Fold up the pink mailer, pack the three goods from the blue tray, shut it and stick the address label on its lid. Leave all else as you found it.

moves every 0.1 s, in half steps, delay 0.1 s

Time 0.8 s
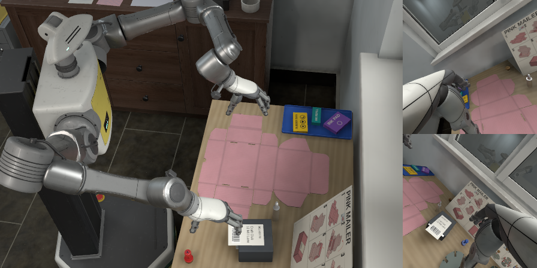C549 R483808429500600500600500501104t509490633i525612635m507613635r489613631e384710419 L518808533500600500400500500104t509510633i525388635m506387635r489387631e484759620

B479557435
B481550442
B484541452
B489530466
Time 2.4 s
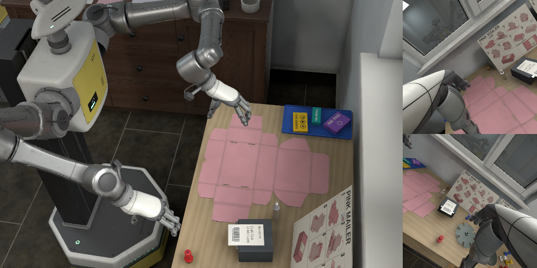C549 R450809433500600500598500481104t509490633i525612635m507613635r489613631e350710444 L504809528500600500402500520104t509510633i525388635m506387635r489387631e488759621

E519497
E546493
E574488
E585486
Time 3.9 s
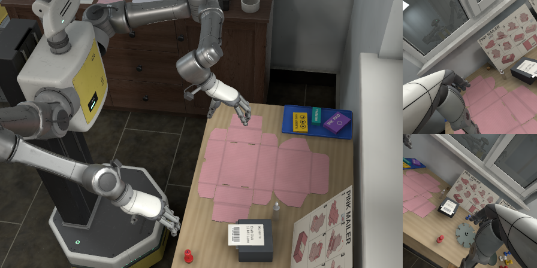C549 R450808433500600500598500481104t509491633i525613635m507613635r489613631e350710444 L504809529500600500402500520104t509510633i525388635m506387635r489387631e488759621

Rt515588487i503536476m499541485r496528487
Rt518592469i503533474m498537482r494534482
Rt514565464i502519482m499528481r495523485
Rr497511491
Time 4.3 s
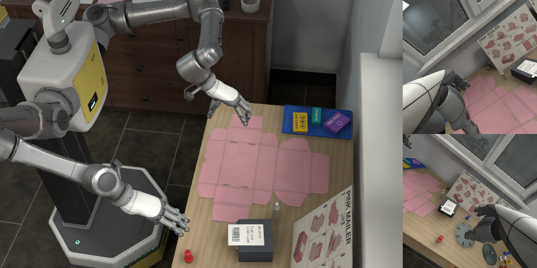C549 R450808433500600500598500481052t525584619i528651610m505655620r484646616e350710444 L504809529500600500402500520104t509510633i525388635m506387635r489387631e488759621

Ri501502497m500507493r498507492
Rr499507493
hold
Li498500500m499513500r500505501
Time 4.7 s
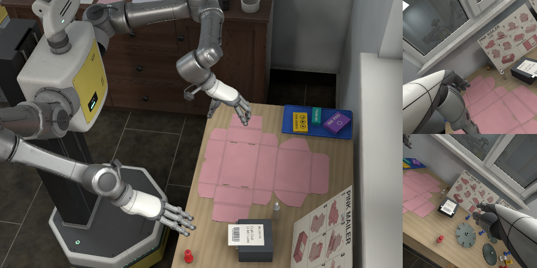C549 R450808433500600500598500481039t530604601i529655605m505665610r481656606e350710444 L504809529500600500402500520104t509510633i525388635m506387635r489387631e488759621

Li495500500m498542489r499529498
Li493500500m499560463r499563474
Li494500500m501548448r501561447
Lm502522458r505534447
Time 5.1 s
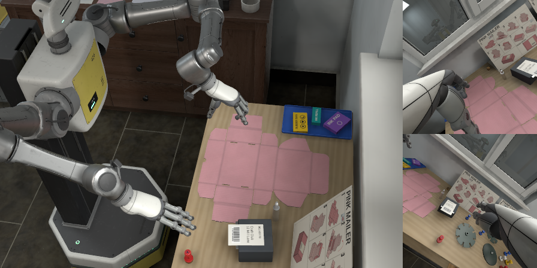C549 R450808433500600500598500481039t530604601i529655604m505666610r481657605e350710444 L504809529500600500402500520079t509510633i519388635m505442611r483438618e488759621

Lm501505480r502507469
Lr499502491
Lr500501495
hold
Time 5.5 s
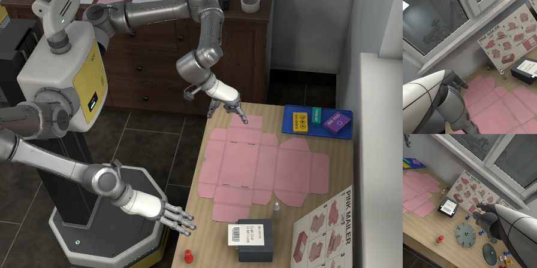C549 R450808433500600500598500481039t530604601i529655604m505666610r481657605e350710444 L504809529500600500402500520073t509510633i517388634m506453581r489457575e488759621

Lr500499497
R498500502
R498506502
R498514502500498502500
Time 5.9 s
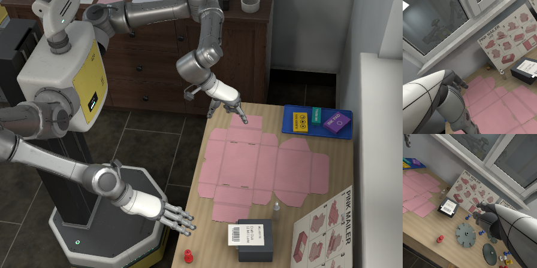C549 R450809433500600500598500481039t530604601i529655604m505666610r481657605e350711443 L504809529500600500402500520073t509510633i517388634m506453581r489456571e488759621

R499522504e504530471
R501530506500496502500e501544459
R502538508502496502500e501556451
R503546512502494502500e504564446
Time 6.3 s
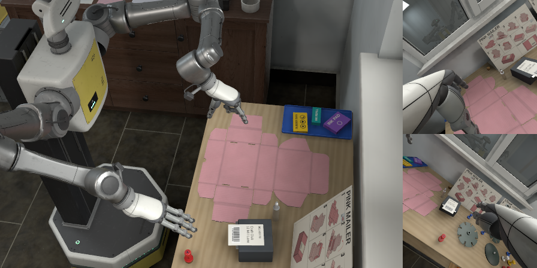C549 R450814434498600501598502483039t530604601i529655604m505666610r481657605e350718436 L504809529500600500402500520073t509510633i517388634m506453581r489456571e488759621

R506554517503494503500e508578441
R509560523501492504500e511592438
R514564528500490502500e515604439
R518566535500490502500e520614440
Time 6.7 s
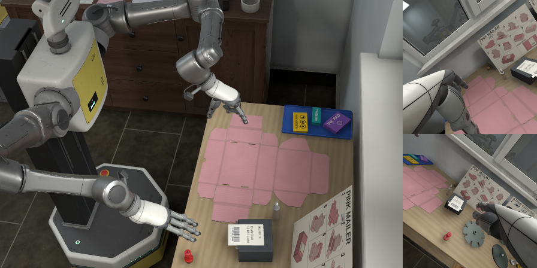C549 R452826437496600502599505488039t530604601i529655604m505666610r481657605e352735424 L504809529500600500402500520073t509510633i517388634m506453581r489456571e488759621

R522570544502488502500
R526570554502488502500
R528570563500486500500e538642461
R533566575500486498500e547644473
